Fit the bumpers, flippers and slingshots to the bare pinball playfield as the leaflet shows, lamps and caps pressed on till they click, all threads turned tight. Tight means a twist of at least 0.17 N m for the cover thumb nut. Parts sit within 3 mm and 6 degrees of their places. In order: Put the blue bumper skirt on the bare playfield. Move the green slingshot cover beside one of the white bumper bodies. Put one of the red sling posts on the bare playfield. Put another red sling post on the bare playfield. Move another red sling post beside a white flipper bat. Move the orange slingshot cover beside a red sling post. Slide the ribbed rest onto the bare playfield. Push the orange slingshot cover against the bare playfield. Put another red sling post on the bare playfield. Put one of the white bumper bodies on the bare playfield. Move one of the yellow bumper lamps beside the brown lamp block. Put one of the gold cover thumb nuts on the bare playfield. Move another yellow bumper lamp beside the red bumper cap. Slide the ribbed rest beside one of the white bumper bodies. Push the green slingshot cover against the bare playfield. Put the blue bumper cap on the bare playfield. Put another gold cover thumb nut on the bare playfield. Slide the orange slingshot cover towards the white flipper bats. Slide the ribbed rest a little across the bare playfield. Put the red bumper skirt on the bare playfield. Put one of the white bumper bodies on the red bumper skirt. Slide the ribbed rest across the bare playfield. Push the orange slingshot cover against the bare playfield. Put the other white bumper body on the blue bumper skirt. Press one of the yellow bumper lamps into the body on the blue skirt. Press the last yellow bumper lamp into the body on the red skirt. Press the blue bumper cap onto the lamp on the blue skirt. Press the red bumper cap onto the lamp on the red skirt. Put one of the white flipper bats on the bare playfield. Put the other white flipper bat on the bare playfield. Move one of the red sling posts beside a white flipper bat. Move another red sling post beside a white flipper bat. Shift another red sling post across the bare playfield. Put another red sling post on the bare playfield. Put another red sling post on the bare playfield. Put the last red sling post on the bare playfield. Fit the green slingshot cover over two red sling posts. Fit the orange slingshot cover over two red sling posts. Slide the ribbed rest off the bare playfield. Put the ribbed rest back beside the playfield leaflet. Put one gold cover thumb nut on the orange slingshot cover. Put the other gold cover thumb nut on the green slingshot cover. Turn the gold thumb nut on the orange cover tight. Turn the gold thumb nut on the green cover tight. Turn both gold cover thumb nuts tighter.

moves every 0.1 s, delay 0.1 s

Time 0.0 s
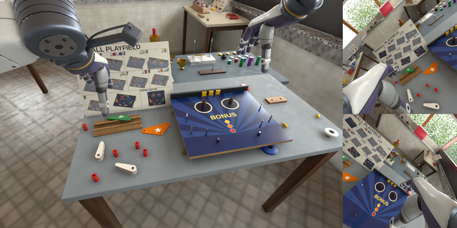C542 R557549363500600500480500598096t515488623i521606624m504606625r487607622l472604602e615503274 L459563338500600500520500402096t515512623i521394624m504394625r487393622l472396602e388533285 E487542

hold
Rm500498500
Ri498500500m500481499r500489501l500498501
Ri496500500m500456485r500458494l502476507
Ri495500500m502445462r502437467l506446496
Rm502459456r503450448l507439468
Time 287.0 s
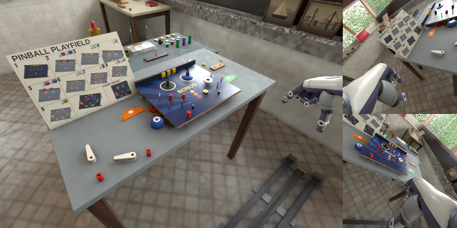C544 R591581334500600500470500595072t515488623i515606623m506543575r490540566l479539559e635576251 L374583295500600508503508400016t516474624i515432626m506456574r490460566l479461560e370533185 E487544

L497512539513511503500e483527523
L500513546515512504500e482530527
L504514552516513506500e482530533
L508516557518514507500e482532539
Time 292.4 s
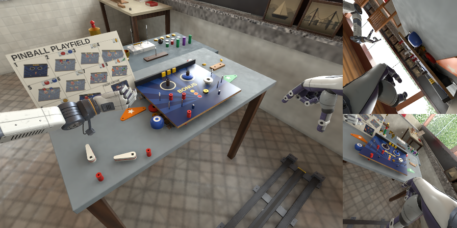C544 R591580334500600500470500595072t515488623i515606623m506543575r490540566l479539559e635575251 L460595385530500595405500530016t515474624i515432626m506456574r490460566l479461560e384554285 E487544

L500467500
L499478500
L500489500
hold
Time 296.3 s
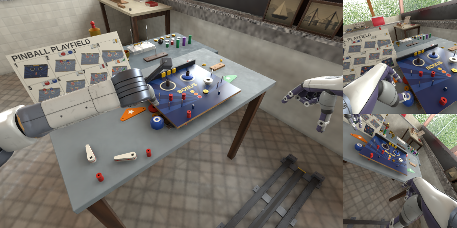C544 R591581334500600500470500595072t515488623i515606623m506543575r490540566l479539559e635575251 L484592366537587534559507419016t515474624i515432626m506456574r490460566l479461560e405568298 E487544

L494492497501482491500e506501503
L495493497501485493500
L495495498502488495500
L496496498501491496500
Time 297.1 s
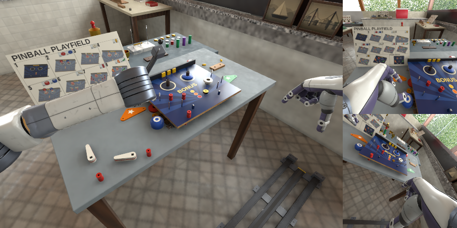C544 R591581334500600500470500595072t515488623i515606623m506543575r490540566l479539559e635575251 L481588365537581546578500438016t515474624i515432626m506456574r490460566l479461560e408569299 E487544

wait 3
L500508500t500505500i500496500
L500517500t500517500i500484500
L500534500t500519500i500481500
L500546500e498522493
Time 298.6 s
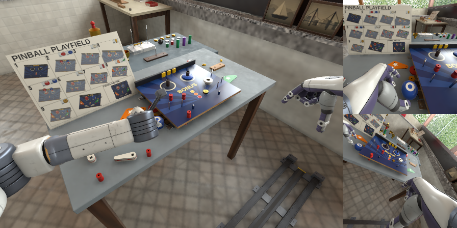C544 R591581334500600500470500595072t515488623i515606623m506543575r490540566l479539559e635575251 L481618365537581546578500438045t515494624i515412626m506456574r490460566l479461560e408584295 E487544

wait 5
L501505504
L503512507
L507520512
L510523514501501500500e513507503
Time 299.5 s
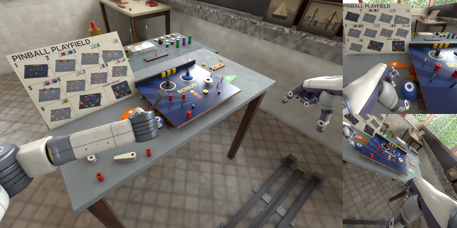C544 R591581334500600500470500595072t515488623i515606623m506543575r490540566l479539559e635575251 L483623368537581546578500438045t515494624i515412626m506456574r490460566l479461560e410586295 E487544

L509520512e512505503
L506514508
L503508504
hold
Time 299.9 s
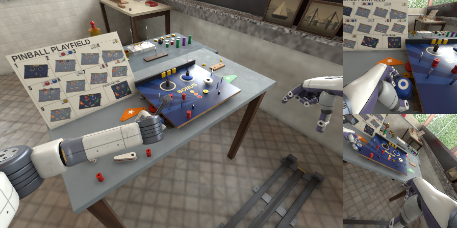C544 R591581334500600500470500595072t515488623i515606623m506543575r490540566l479539559e635576251 L485629371537581546578500437045t515494624i515412626m506456574r490460566l479461560e413588296 E487544

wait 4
Lt500496500i500503500
Lt500494500i500504500
Li500504500
Lt500496500i500504500
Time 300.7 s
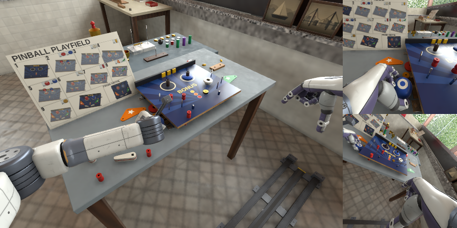C544 R591581334500600500470500595072t515488623i515606623m506543575r490540566l479539559e635576251 L485629371537581546578500437038t515489624i515416626m506456574r490460566l479461560e413588296 E487544

Lt500497500i500504500
Lt500497500i500505500
Lt500499500i500502500
Lt500494499i500507499m500500498r500500499l500499498
Lt501488499i501512499m500500497r500500497l500500497
Lt501486499i501513499m500500497l501500497
Lt501484498i501515498m500500497r500500497l501500497
Lm500500497r500500497
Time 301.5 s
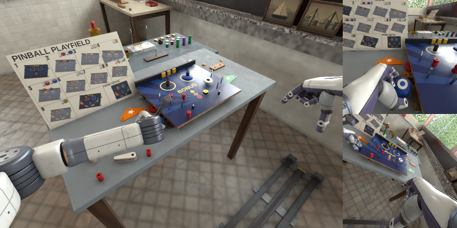C544 R591581334500600500470500595072t515488623i515606623m506543575r490540566l479539559e635576251 L485629371537581546578500437034t515487624i515420625m506456570r490460562l479461556e413588296 E487544

Lm500500497l500500498
Lm500500497r500500497l500500498
hold
Lm500500497r500499497l500499498
hold
Lm500500497l500499498
L499499499m500499498r499499499
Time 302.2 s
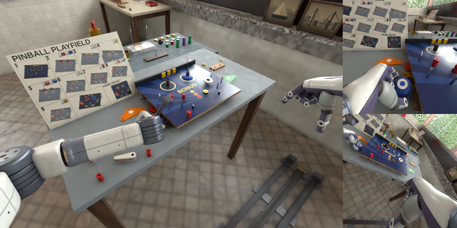C544 R591581334500600500470500595072t515488623i515606623m506543575r490540566l479539559e635576251 L485629371537581546578500437034t515487624i515420625m506456565r490459557l479460552e413588296 E487544

L499494499
L499487500
L500473500t500485498m500500499r500499499l500499499
L500460500e497481507
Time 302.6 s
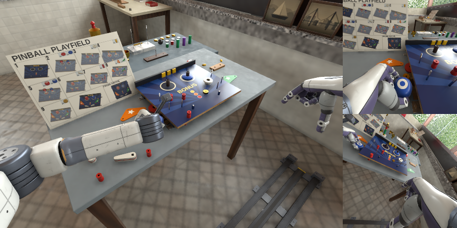C544 R591581334500600500470500595072t515488623i515606623m506543575r490540566l479539559e635576251 L485622371537581546578500437035t515487624i515420625m506455563r490458556l478459551e413586296 E487544

L500452500e498476509
L501451501e499475509
L501461501e501480507
L501472500
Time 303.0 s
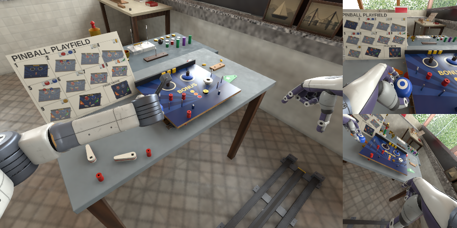C544 R591581334500600500470500595072t515488623i515606623m506543575r490540566l479539559e635575251 L485606371537581546578500437035t514487624i515420625m506455562r490458556l478459551e412577299 E487544

L500486500
hold
hold
hold
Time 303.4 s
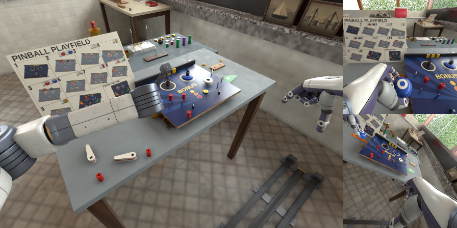C544 R591581334500600500470500595072t515488623i515606623m506543575r490540566l479539559e635575251 L485602371537581546578500437035t514487624i515420625m506455562r490458556l478459551e412575300 E487544

hold
B502494499
B507482498
B515468496
B521457495
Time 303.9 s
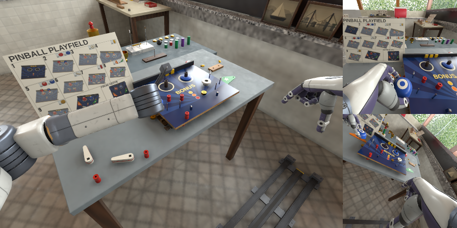C544 R591580334500600500470500595072t515488623i515606623m506543575r490540566l479539559e636576252 L486602371537580546578500437035t514487624i515420625m506455562r490458556l478459551e413575301 E487544

B523450494
B522451494
B520459495
B514472497
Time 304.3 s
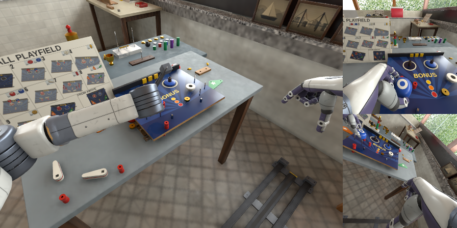C544 R591581334499600500470500595072t515488623i515606623m506543575r490540566l479539559e634575251 L485602371537581546578501437035t514487624i515420625m506455562r490458556l478459551e411575300 E487544

B506487499
hold
hold
hold
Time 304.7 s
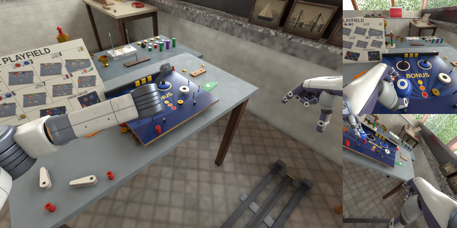C544 R591581334500600500470500595072t515488623i515606623m506543575r490540566l479539559e636576252 L485602371537581546578500437035t514487624i515420625m506455562r490458556l478459551e413575300 E487544

hold
hold
hold
hold
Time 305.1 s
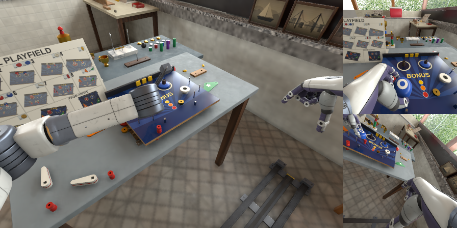C544 R591581334500600500470500595072t515488623i515606623m506543575r490540566l479539559e635575251 L485602371537581546578500437035t514487624i515420625m506455562r490458556l478459551e412575300 E487544

hold
hold
hold
hold
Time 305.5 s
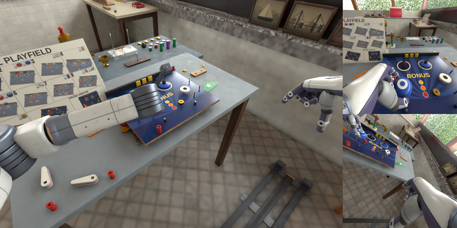C544 R591581334500600500470500595072t515488623i515606623m506543575r490540566l479539559e635575251 L485602371537581546578500437035t514487624i515420625m506455562r490458556l478459551e412575300 E487544

L501500507
L504500516
L508500531500499500500
L511500542
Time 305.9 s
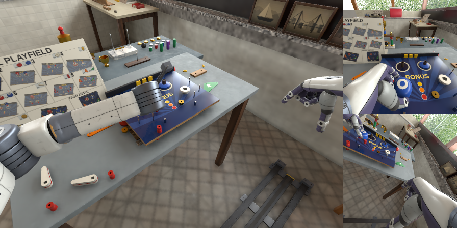C544 R591581334500600500470500595072t515488623i515606623m506543575r490540566l479539559e635575251 L487602379537581546578500438035t514487624i515420625m506455562r490458556l478459551e416575301 E487544

L513500551500498500500e537490514
L513503552500498500500e540489513
L511516543
L508529530500499500500e528502504
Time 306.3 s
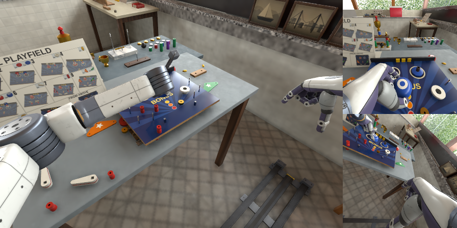C544 R591581334500600500470500595072t515488623i515606623m506543575r490540566l479539559e635575251 L492606397536581546579500439035t514487624i515420625m506455562r490458556l478459551e430572305 E487544

L503531515e516502502
L500523506e505501500
L499517500
L500513500
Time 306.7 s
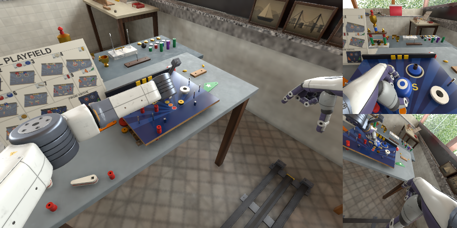C544 R591581334500600500470500595072t515488623i515606623m506543575r490540566l479539559e635575251 L493615400536581547580500439035t514487624i515420625m506455562r490458556l478459551e435573306 E487544

L500508500
L500506500
hold
hold
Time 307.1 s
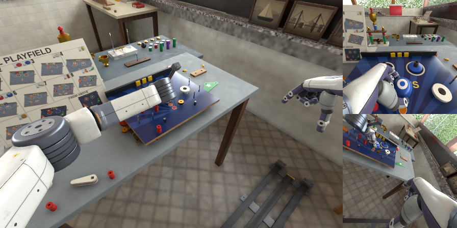C544 R591581334500600500470500595072t515488623i515606623m506543575r490540566l479539559e635575251 L493617400536581547580500440035t514487624i515420625m506455562r490458556l478459551e435575306 E487544

L500500500
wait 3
Lt501488499i501512499r500499500
Lt500495500i500505500
Lt500501500i500499500r500501500
Lt500503500i500497500r500501500
Lt500505500i500495500
Lt500507500i500494500m500501505r500501502l500501501
Lt500505500m500502507r500501506l501502505
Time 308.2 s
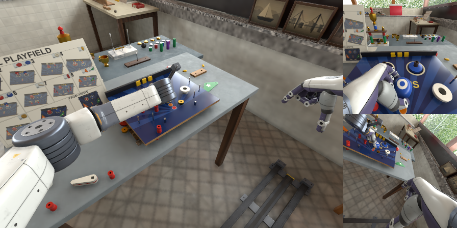C544 R591581334500600500470500595072t515488623i515606623m506543575r490540566l479539559e635575251 L493617400536581547580500440043t514492624i515414625m506456563r490458557l478459551e435575305 E487544

Lt501502500m500502508r500500505l500501504
Lm500500506r500501503l500500504
Lm500499505r500500502l500501504
Li500501500r500500502l501501504
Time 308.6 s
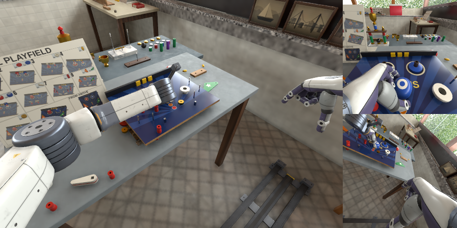C544 R591581334500600500470500595072t515488623i515606623m506543575r490540566l479539559e635575251 L493617400536581547580500440045t515494624i515412625m506457572r490459562l478460556e435575305 E487544

L500493500r500500502
L500484500r500500502
L498468498r500500502l500500501
L495458494r500500502e488478503
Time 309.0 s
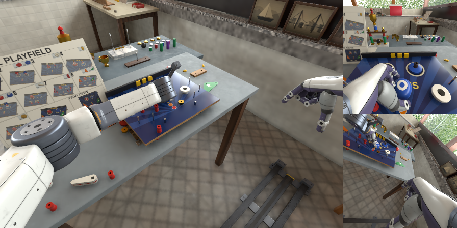C544 R591581334500600500470500595072t515488623i515606623m506543575r490540566l479539559e635575251 L493613400536581547580500440045t515494624i515412625m506456574r490459564l479461559e434572306 E487544

L486461487496502504500
L478476478491505508500
L469491470488507512500
L464497466487508513500
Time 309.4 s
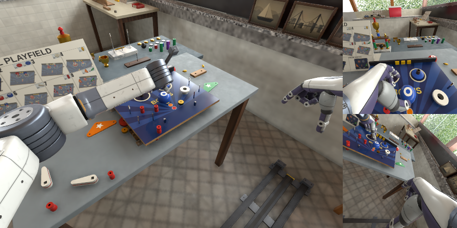C544 R591581334500600500470500595072t515488623i515606623m506543575r490540566l479539559e635576251 L485601392530588538576502435045t515494624i515413625m506456574r490459566l478461560e424565306 E487544

L461500463486508514500e464487491
L461499462485508513500e466486490
L461499461485508514500e467487488
L462500462485508513500e469489487
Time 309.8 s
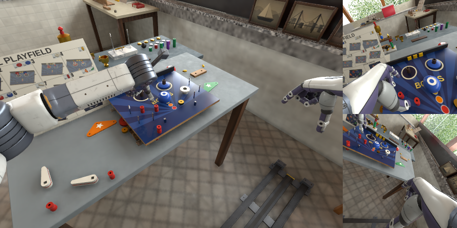C544 R591581334500600500470500595072t515488623i515606623m506543575r490540566l479539559e635576251 L471601378518596521570502428045t515494624i515413625m506456574r490459566l478461560e410560302 E487544

L466504467485508513500e476491489
L472510473486507513500e485493493
L479524480490505509500e489503494
L484538484e488515492
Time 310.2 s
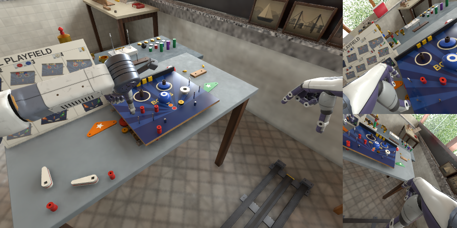C544 R591581334500600500470500595072t515488623i515606623m506543575r490540566l479539559e635575251 L457604365501600501562500421045t515494624i515413625m506456574r490459566l478461560e402558298 E487544

L490539490
L496529496
L500515500
hold
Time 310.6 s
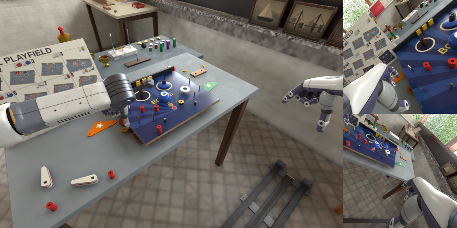C544 R591581334500600500470500595072t515488623i515606623m506543575r490540566l479539559e636576251 L454616362500600500561500421045t515494624i515413625m506456574r490459566l478461560e400564296 E487544

hold
hold
hold
hold
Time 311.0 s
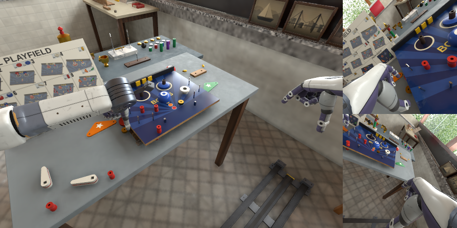C544 R591581334500600500470500595072t515488623i515606623m506543575r490540566l479539559e635575251 L454616362500600500561500421045t515494624i515413625m506456574r490459566l478461560e400564296 E487544

hold
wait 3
Lt500490500i501510500
Lt500489500i501512500
Lt500489500i500512500
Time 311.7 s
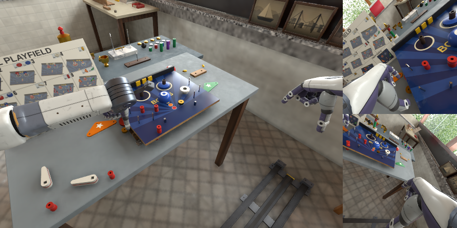C544 R591581334500600500470500595072t515488623i515606623m506543575r490540566l479539559e635575251 L454616362500600500561500421034t515487625i515421625m506456574r490459566l478461560e400564296 E487544

Lt500491500
Lt500492500i500505500
Lt500501500
Lt500497499i501509499m500500499r500500499l500500499
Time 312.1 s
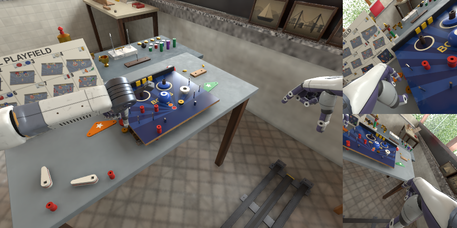C544 R591581334500600500470500595072t515488623i515606623m506543575r490540566l479539559e635575251 L454616362500600500561500421022t515480625i515429625m506456574r490459566l478461560e400564296 E487544

Lt500499500i500502500m499500500r500501500l501500500
Lt500492499i500505499m500500499r500500499l501500499
Lt500499500i500499500m500500501r500500501l501500500
Li500498500
